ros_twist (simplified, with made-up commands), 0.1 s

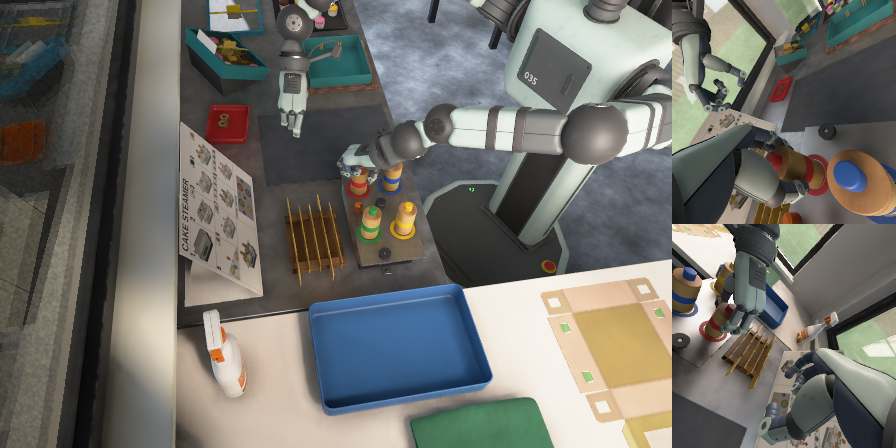R 604 -223 200, -1 -1 -100, 59 80 -1, 23, tips 14 14 90, 14 64 92, 6 37 62, -8 33 55. L 535 -89 133, -2 -1 -100, -47 88 0, 32, tips 13 -15 104, 21 -61 106, 5 -60 105, -9 -36 47. Base. Camera 968 436 929, -33 -46 -82, -84 54 4

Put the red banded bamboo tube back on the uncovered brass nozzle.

right_twist: {linear: {x: 0.000, y: 0.000, z: 0.000}, angular: {x: 0.00, y: 0.00, z: 0.00}}
right_gripper: {position: 0.023}
right_thumb: {thumb_x: 0.000, thumb_y: 0.000, thumb_z: 0.000}
right_index: {index_x: 0.000, index_y: 0.000, index_z: 0.000}
right_middle: {middle_x: 0.000, middle_y: 0.000, middle_z: 0.000}
right_ring: {ring_x: 0.000, ring_y: 0.000, ring_z: 0.000}
left_twist: {linear: {x: 0.001, y: 0.000, z: 0.099}, angular: {x: 0.00, y: 0.00, z: 0.00}}
left_gripper: {position: 0.039}
left_thumb: {thumb_x: 0.001, thumb_y: 0.043, thumb_z: 0.007}
left_index: {index_x: 0.000, index_y: -0.043, index_z: 0.000}
left_middle: {middle_x: 0.000, middle_y: -0.043, middle_z: 0.000}
left_ring: {ring_x: 0.000, ring_y: 0.000, ring_z: 0.000}
cmd_vel: {linear: {x: 0.000, y: 0.000}, angular: {z: 0.00}}
